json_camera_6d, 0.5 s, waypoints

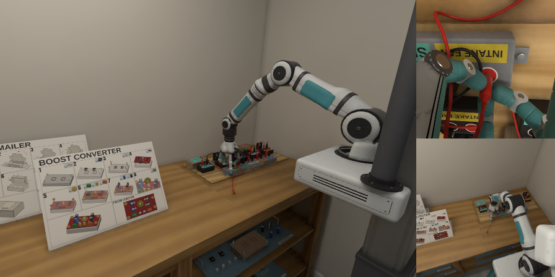R 122 152 1322, 2 94 34, -95 -9 29, 9, tips 0 -12 133, 107 -35 135, 8 11 133, -7 11 132, -104 -34 136. Base. Camera 570, 4 -96 -28
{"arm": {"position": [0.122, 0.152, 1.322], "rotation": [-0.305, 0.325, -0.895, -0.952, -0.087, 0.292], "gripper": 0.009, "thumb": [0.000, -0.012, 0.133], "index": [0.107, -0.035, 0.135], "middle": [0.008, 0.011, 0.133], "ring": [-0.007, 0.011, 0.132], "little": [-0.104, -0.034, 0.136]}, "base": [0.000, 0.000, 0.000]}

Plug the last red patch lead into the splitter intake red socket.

{"arm": {"position": [0.121, 0.155, 1.322], "rotation": [-0.305, 0.326, -0.895, -0.952, -0.088, 0.292], "gripper": 0.000, "thumb": [0.000, 0.000, 0.122], "index": [0.098, -0.032, 0.141], "middle": [0.001, 0.000, 0.123], "ring": [0.000, 0.000, 0.123], "little": [-0.095, -0.031, 0.142]}, "base": [0.000, 0.000, 0.000]}
